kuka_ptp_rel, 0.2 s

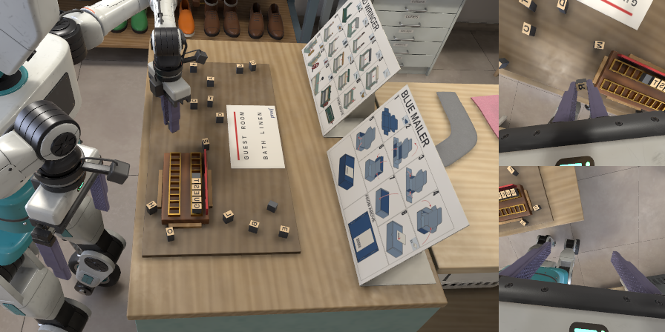R joints 142 50 -103 112 -49 103 -116, 328 -212 1177, 0 0 -100, 0 -100 0, 128. L joints 94 73 -82 139 99 -97 116, 299 269 982, 1 0 -100, 77 -64 1, 21. Torso joints 365. Base. Camera 639 -565 1893, -9 64 -76, 96 25 10

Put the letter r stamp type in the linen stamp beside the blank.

L: PTP_REL {A1 0.60, A2 -3.64, A3 1.58, A4 -2.27, A5 1.58, A6 -1.69, A7 -10.03}
L: GRIP(17.2)
